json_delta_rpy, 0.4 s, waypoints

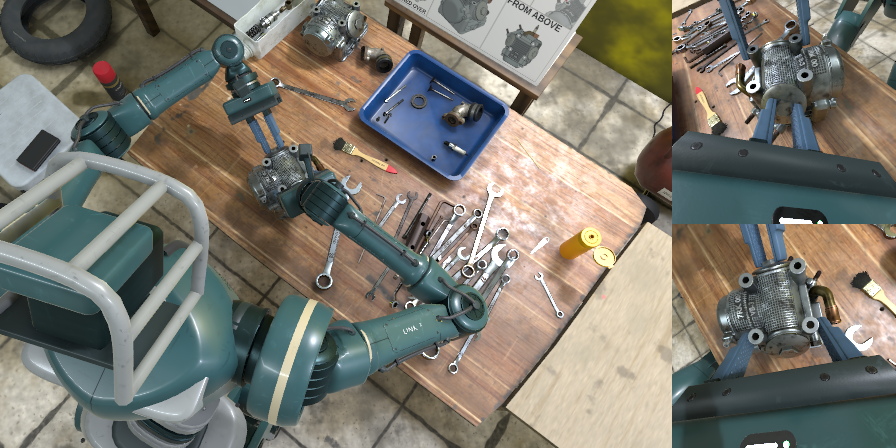R 391 -85 98, 38 43 -82, 74 -67 -1, 83. L 467 -1 89, -56 -62 -55, -51 78 -36, 21. Base. Camera 18 -276 1098, 30 8 -95, 31 -95 2

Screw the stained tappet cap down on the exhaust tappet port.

{"right": {"position": {"x": -0.1, "y": -0.1, "z": 0.0}, "rotation": {"roll": 0.0, "pitch": 0.0, "yaw": 0.1}, "grip": 0.63}, "left": {"position": {"x": -0.7, "y": 0.8, "z": 0.0}, "rotation": {"roll": -22.5, "pitch": -35.8, "yaw": -21.5}, "grip": 0.09}, "base": {"forward": 0.1, "left": 0.0, "turn_left": 0.0}}
